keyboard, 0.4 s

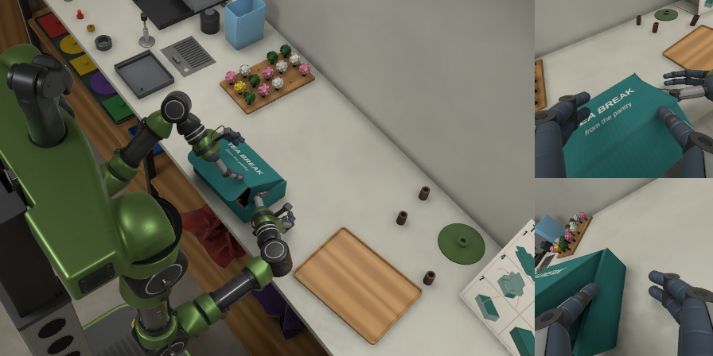R 111 1611 1050, 26 55 79, 72 43 -54, 69, tips 0 -44 146, 12 42 146, -12 42 147. L 0 1504 1134, 70 69 17, 7 17 -98, 91, tips 0 55 146, 12 -54 147, -12 -54 146. Base. Camera 1679, 4 81 58, 100 -5 0

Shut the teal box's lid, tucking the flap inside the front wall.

R> x15 thumb 0 1 0 L> a9 f18 s14 i8 e8 l1 z2
